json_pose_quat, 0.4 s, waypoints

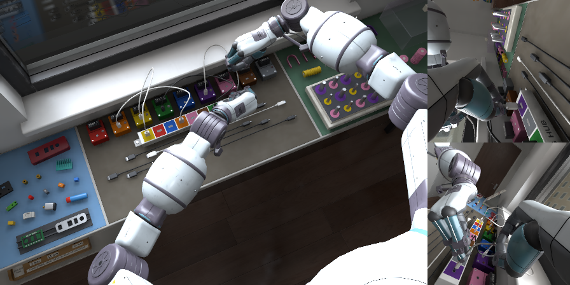R 774 -178 155, 0 47 -88, 0 88 47, 0, tips 24 49 134, 28 65 136, 9 56 79. L 714 -167 90, 73 -19 -65, 11 98 -16, 0, tips 21 -48 154, 25 -67 156, 9 -55 85. Base. Camera 148 151 1299, 34 -14 -93, -39 -92 0
{"right": {"position": [0.774, -0.178, 0.155], "rotation": [0.002, 0.000, 0.970, 0.242], "gripper": 0.000, "thumb": [0.024, 0.049, 0.134], "index": [0.028, 0.065, 0.136], "middle": [0.009, 0.056, 0.079]}, "left": {"position": [0.714, -0.167, 0.090], "rotation": [0.405, 0.018, 0.909, -0.095], "gripper": 0.000, "thumb": [0.021, -0.048, 0.154], "index": [0.025, -0.067, 0.156], "middle": [0.009, -0.055, 0.085]}, "base": [0.000, 0.000, 0.000]}

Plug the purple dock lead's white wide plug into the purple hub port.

{"right": {"position": [0.774, -0.178, 0.144], "thumb": [0.025, 0.061, 0.127], "index": [0.030, 0.055, 0.130], "middle": [0.009, 0.055, 0.079]}, "left": {"position": [0.714, -0.166, 0.078], "rotation": [0.403, 0.018, 0.910, -0.096], "thumb": [0.022, -0.057, 0.152], "index": [0.026, -0.059, 0.153], "middle": [0.009, -0.055, 0.084]}}
